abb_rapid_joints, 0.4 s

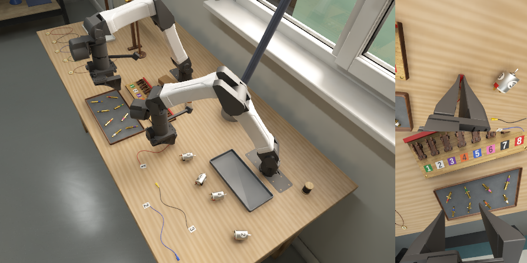R joints 0 22 78 77 89 3, 397 -294 120, 5 1 -100, 5 100 1, 75. L joints 45 36 81 65 91 44, 309 14 14, -3 4 -100, 1 100 4, 6. Camera 657 628 890, -40 -52 -75, -84 54 6
T_ROB_R: MoveAbsJ [0.3,21.6,78.5,77.1,89.5,3.3], vmax, fine, tool0;
T_ROB_R: g_MoveTo 75.0;
T_ROB_L: MoveAbsJ [44.6,36.3,81.4,65.0,90.7,44.2], vmax, fine, tool0;
T_ROB_L: g_MoveTo 6.4;

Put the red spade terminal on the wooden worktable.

T_ROB_L: MoveAbsJ [44.7,35.6,82.1,62.8,90.7,44.6], vmax, fine, tool0;
T_ROB_L: g_MoveTo 0.0;
